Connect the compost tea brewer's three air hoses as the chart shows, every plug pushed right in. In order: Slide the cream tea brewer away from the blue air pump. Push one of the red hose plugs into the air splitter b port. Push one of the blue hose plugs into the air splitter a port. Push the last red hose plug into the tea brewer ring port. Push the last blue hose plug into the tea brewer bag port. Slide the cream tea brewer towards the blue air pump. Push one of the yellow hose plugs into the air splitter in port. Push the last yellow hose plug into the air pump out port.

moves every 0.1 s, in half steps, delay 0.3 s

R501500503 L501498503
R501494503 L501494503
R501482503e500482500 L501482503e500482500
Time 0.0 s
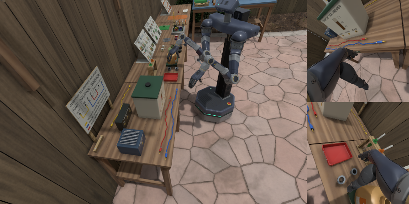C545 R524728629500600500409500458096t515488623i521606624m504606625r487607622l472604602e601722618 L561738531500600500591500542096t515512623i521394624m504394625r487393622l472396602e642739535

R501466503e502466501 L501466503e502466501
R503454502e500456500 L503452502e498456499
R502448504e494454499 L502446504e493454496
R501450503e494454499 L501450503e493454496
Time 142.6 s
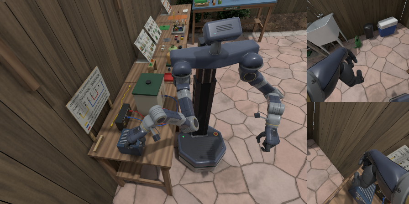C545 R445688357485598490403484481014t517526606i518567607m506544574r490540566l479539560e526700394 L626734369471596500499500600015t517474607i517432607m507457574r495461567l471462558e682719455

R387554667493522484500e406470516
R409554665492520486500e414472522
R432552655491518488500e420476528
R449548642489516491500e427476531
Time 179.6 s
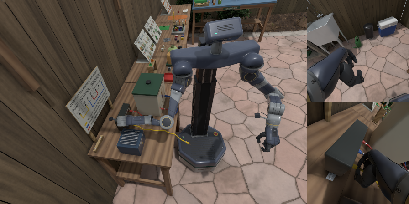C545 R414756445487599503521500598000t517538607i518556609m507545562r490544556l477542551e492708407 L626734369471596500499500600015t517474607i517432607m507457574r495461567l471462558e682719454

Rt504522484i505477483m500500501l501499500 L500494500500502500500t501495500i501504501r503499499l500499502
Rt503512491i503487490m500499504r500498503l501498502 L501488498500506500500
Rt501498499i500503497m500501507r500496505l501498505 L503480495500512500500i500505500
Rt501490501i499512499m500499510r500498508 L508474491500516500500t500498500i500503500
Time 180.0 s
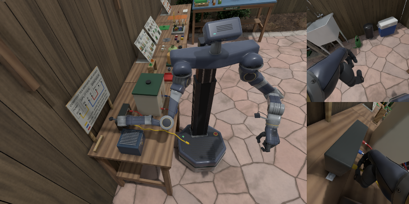C545 R414756445487599502521500598000t517538607i518556609m507545562r490544556l477542551e493709407 L626734369471596500500500600014t517473607i517432607m507457574r495461567l471462558e681719454

R492494505t501489501i499513499r500499506l500499504 L512470488500520500500t500501500i500501500
R501492503t501489501r500500504 L514462485500524500500t500499498i501505498m500500499r503500499l499499500
R507482500t500496499i499503500m499500502r500500502l500500502 L519456481500528500500t500499500i500501500m499500500r503499499l499499501
R511472497t500500499r500500502 L522454479499530502500t500497499i501504499
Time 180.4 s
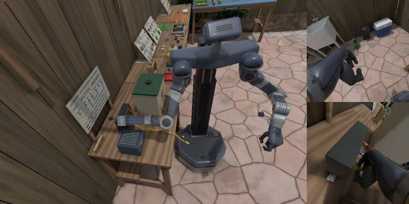C545 R413756445486599503521500598007t517532607i518563607m507544571r490540562l478540555e492709407 L628730367471596503510499600007t518468607i518437608m507457574r495461567l471462558e684715452

R516462496500498500500i500499500m500500501l501500502 L521454480499528502500t500500501i500498501m500500501r503500500
R520450498 L518458483499526502500r503500500e515460467
R524440496500496500500i500499500e522486479 L513466487500522500500
R529432492501492503500e528484477 L511472490500516500500
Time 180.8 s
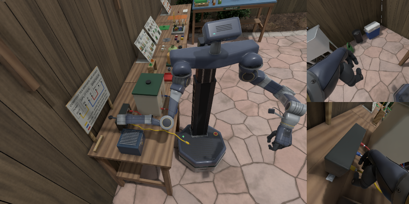C545 R415750444486599502520500598015t518526606i517569607m506543574r490540566l478540558e494708406 L632719362473596510533500594004t518467606i519440607m506457574r495461566l471462557e690705443

R532424486501488503500e532486478 L509480494499510502500
R533422485501484503500e531486479 L505488496499508502500
R531424479501480503500e533486480 L503494499
R527428474501476503500e535486481
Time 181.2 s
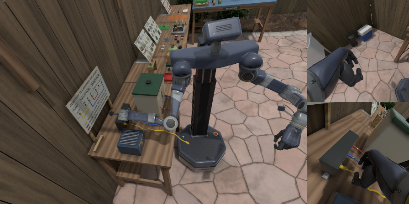C545 R420737443485599502515500599014t518526606i517568607m506543574r490540566l479540559e498705402 L635713359474596513545500589006t518468607i518438608m506457574r496461567l471462557e691699438

R521436469501472503500
R517442464501468503500 L501498503
R513448459499466502500
R510450457499464502500
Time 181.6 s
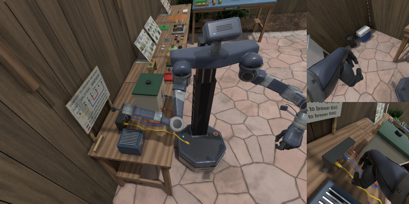C545 R426721437482598499498500600014t518526606i517568607m506543574r490540566l479540559e506702398 L635712359474596514547500588006t518468607i518438608m506457574r496461567l471462557e691698437

R510452457500464504500
R510452457498464503500
R511450455499462502500
R512450458499462502500e525474485
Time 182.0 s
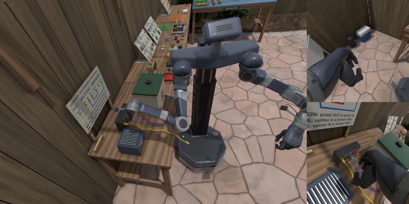C545 R429709427481598494472500596014t518526606i517568607m506543574r490540566l479540559e512700395 L635712359474596514547500588006t518468607i518438608m506457574r496461567l471462557e691698437

R510452457498464503500e523470486
R510452457498464503500
R510452457497462501500
R510452457497462501500
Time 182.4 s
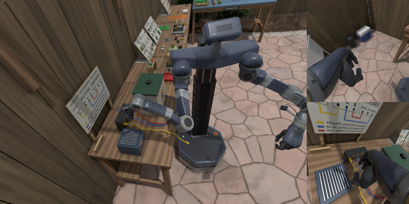C545 R432698417482598488445500584014t518526606i517568607m506543574r490540566l479540559e518695392 L635712359474596514547500588006t518468607i518438608m506457574r496461567l471462557e691698437

R509454459496464502500
R509456461496468502500
R508462467499472502500
R505470473499476502500
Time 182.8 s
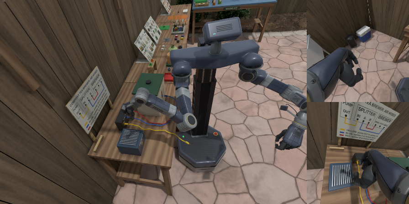C545 R434687406485597481424500565014t518526606i517568607m506543574r490540566l479540559e521688389 L635712359474596514547500588006t518468607i518438608m506457574r496461567l471462557e692698437

R503478480497484501500
R502486489498490499500
R501494498
R499498502499498502500
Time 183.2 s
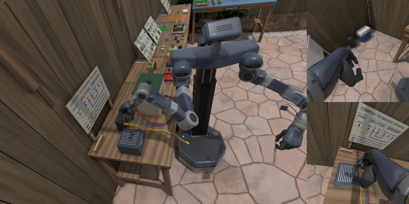C545 R436680398488597477412500548014t518526606i517568607m506543574r490540566l479540559e522682388 L635712359474596514547500588006t518468607i518438608m506457574r496461567l471462557e692698437

hold
R501500503500500500500
hold
hold
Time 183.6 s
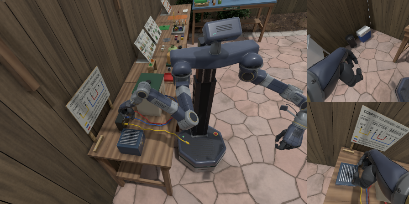C545 R436678397488597477411500545014t518526606i517568607m506543574r490540566l479540559e522680387 L635712359474596514547500588006t518468607i518438608m506457574r496461567l471462557e691698437

R499498502 B501501498
B503502492
B506504484
B510506476
B513508468
B516510460
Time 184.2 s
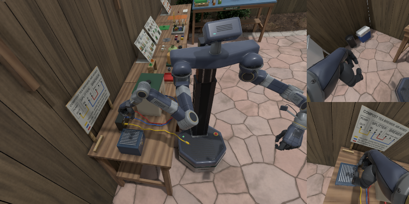C545 R436678398488597477411500546014t518526606i517568607m506543574r490540566l479540559e522680387 L634712358474596514548500588006t518468607i518438608m506457574r496461567l471462557e691698435

B520512453
B523514446
B525515440
B526516435
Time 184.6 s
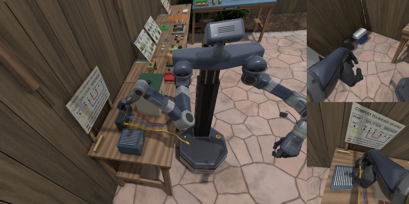C545 R432678407486597478416500554014t518526606i517568607m506543574r490540566l479540559e516680387 L626712347475596516556500583006t518468607i518438608m506457574r496461567l471462557e690698419

B528517430
B531517426
B532518424
B533519422
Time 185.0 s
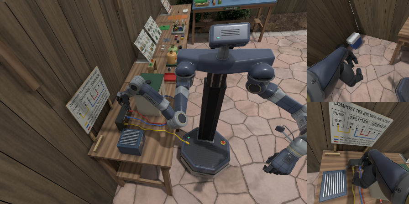C545 R427678423482597481427500569014t518526606i517568607m506543574r490540566l479540559e507680389 L607712329479596521570500571006t518468607i518438608m506457574r496461567l471462557e683698388

B533519420
B533519420
B533519421
B533518422
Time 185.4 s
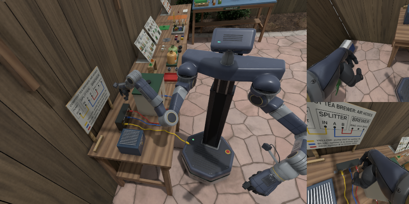C545 R425678445478597486445500584014t518526606i517568607m506543574r490540566l479540559e494680393 L577712312484596525585500553006t518468607i518438608m506457574r496461567l471462557e665698351

B532518424
B530517427
B528517431
B526516436
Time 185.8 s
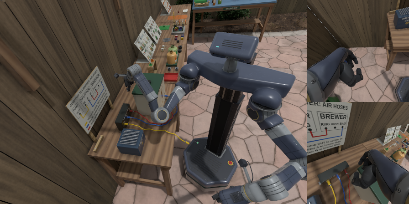C545 R428678468475597492468500595014t518526606i517568607m506543574r490540566l479540559e483680401 L544712301491596528595500530006t518468607i518438608m506457574r496461567l471462557e638698318

B524514442
B521512448
B519511455
B516510462
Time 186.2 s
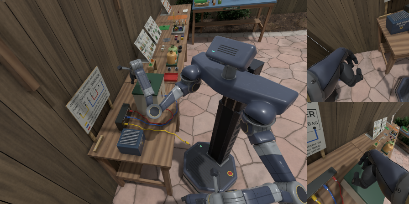C545 R436678487474597497489500599014t518526606i517568607m506543574r490540566l479540559e475680409 L513712299497596529600500509006t518468607i518438608m506457574r496461567l471462557e609698295

B512508469
B509506477
B506504486
B502502494
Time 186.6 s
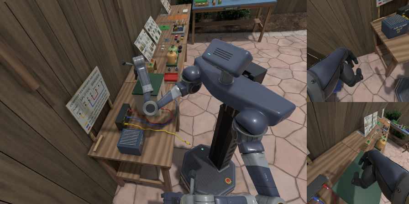C545 R443678499474597501503500600014t518526606i517568607m506543574r490540566l479540559e470680416 L492712302501596529600500494006t518468607i518438608m506457574r496461567l471462557e587698284

B500502496
B500505490
B500509481
B499512472
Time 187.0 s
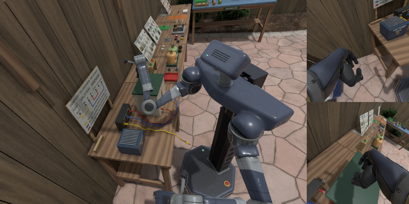C545 R446678502474597502508500600014t518526606i517568607m506543574r490540566l479540559e469680419 L485712303503596529599500490006t518468607i518438608m506457574r496461567l471462557e579698281

B500516464
B500520457
B500523451
B500526444
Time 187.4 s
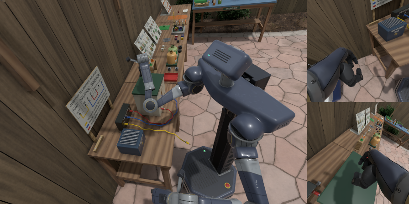C545 R453678507474597504514500599014t518526606i517568607m506543574r490540566l479540559e471680421 L481712305504596529599500484006t518468607i518438608m506457574r496461567l471462557e573698278

B501528438
B501530433
B501532429
B501534425
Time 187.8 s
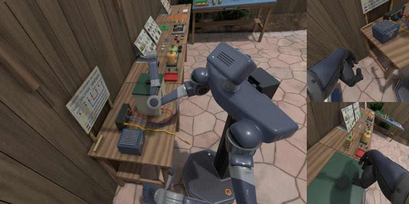C545 R473678515475597507528500596014t518526606i517568607m506543574r490540566l479540559e479680427 L471712312509596528595500469006t518468607i518438608m506457574r496461567l471462557e558698270

B502536422
B502537421
B501536420
B501536420
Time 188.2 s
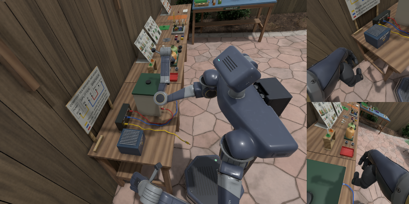C545 R504678521477597513549500587014t518526606i517568607m506543574r490540566l479540559e490680435 L457712323515596526586500449006t518468607i518438608m506457574r496461567l471462557e533698264

B502536421
B502535422
B501534425
B501533429
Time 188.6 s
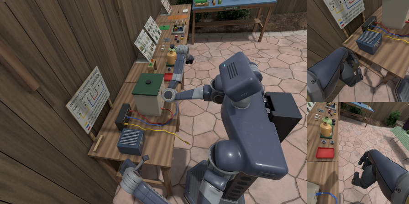C545 R540678519481597518569500573014t518526606i517568607m506543574r490540566l479540559e505680440 L446712339521596521571500430006t518468607i518438608m506457574r496461567l471462557e505698263

B501531433
R503500499 B500528437
B500525443
B500523450
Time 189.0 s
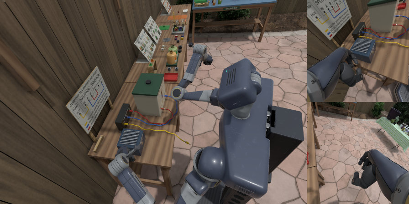C545 R572678510486597522584500555014t518526606i517568607m506543574r490540566l479540559e520680441 L439712357525596516553500415006t518468607i518438608m506457574r496461567l471462557e478698269

B500520457
B500516464
B500513472
B500509480
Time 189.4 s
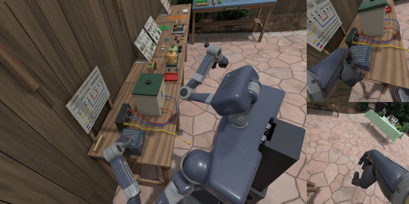C545 R595678498490597524592500539014t518526606i517568607m506543574r490540566l479540559e531680439 L436712371527596511537500407006t518468607i518438608m506457574r496461567l471462557e460698278

B500505488
hold
hold
hold
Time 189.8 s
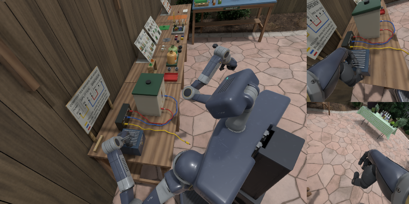C545 R605678490492597525595500530014t518526606i517568607m506543574r490540566l479540559e537680437 L436712379528596509528500404006t518468607i518438608m506457574r496461567l471462557e451698284

hold
hold
hold
R503496499
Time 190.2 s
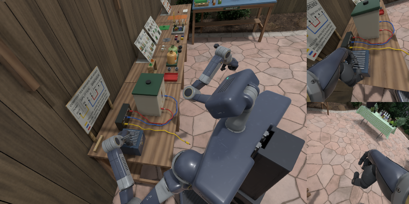C545 R606678490492597525596500530014t518526606i517568607m506543574r490540566l479540559e537680437 L436712379528596508527500404006t518468607i518438608m506457574r496461567l471462557e450698284

R506490501504498498500
R509484505506496494500e509510505
R511476509510494492500e517514510
R513468510511492490500e519514514
R513460513513490487500e523514516
R512452514515488483500e527518517
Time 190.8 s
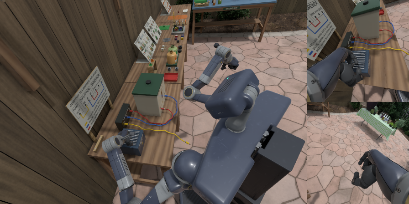C545 R607676491494596527595497531014t518526606i517568607m506543574r490540566l479540559e538681438 L436712379528596508527500404006t518468607i518438608m506457574r496461567l471462557e450698284

R511446513515484479500e532520517
R508440514517482475500e538524518
R504436516518480471500e542526519
R497434517516478465500e547526519
